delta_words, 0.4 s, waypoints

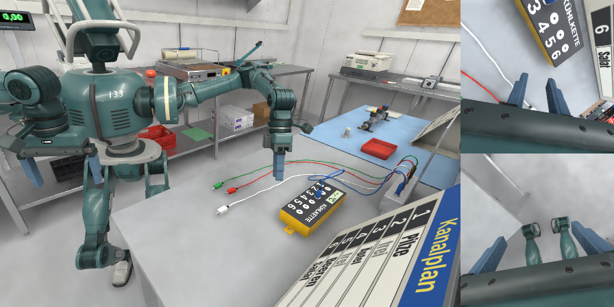R -346 322 415, 0 100 0, -98 0 -19, 110. L 159 363 535, 4 93 -36, -5 -35 -93, 32. Base. Camera 465, 3 49 87, 100 -6 0

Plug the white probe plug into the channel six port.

R up 1 L left 48 down 13 near 15 ccw 15 tipleft 21 B500500500
